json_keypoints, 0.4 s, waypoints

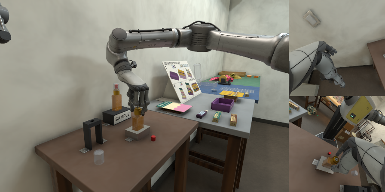R 581 -340 102, 1 2 -100, -83 56 0, 22, tips 14 24 134, 17 77 136, 7 47 80, -11 43 72. L 690 53 318, 0 0 -100, -100 0 0, 104, tips 9 10 133, 25 -112 135, 6 -113 135, -11 -113 131. Camera 446 204 292, 19 -95 -24, -98 -20 1
{"right": {"points": [579.2, -342.6, 222.4, 597.8, -351.9, 102.4, 563.4, -328.6, 102.5], "thumb": [14.2, 24.2, 134.1], "index": [16.6, 77.3, 135.7], "middle": [7.1, 46.7, 80.0], "ring": [-10.9, 43.5, 71.5]}, "left": {"points": [690.5, 52.8, 438.3, 628.4, 53.1, 318.4, 752.1, 53.2, 318.1], "thumb": [8.8, 9.9, 133.1], "index": [24.9, -112.4, 134.9], "middle": [6.5, -112.6, 135.3], "ring": [-11.3, -113.2, 131.3]}}

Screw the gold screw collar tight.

{"right": {"points": [579.3, -342.3, 222.4, 599.8, -336.4, 102.5, 559.7, -346.9, 102.3], "thumb": [14.1, 23.6, 134.1], "index": [16.5, 77.6, 135.7], "ring": [-10.9, 43.5, 71.6]}, "left": {"points": [690.5, 53.2, 438.5, 628.4, 53.3, 318.6, 752.1, 53.5, 318.4]}}
